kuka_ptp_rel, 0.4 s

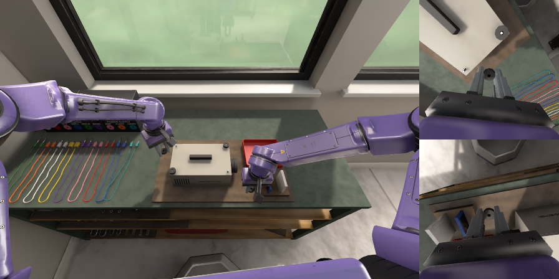R joints 114 44 37 124 69 60 -117, 382 -193 80, -1 0 -100, 10 100 0, 24. L joints 121 15 34 89 -32 -60 89, 540 132 156, 0 0 -100, -49 87 0, 24. Torso joints 817. Base. Head -6 52. Camera 126 -8 726, 62 -6 -78, -10 -100 0

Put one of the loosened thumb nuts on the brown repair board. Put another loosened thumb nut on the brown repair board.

R: PTP_REL {A1 -5.93, A2 -2.52, A3 -0.46, A4 -4.12, A5 -2.92, A6 -3.91, A7 3.17}
R: GRIP(14.5)
L: PTP_REL {A1 0.85, A2 4.74, A3 0.57, A4 5.47, A5 -5.62, A6 0.78, A7 -13.14}
L: GRIP(15.4)
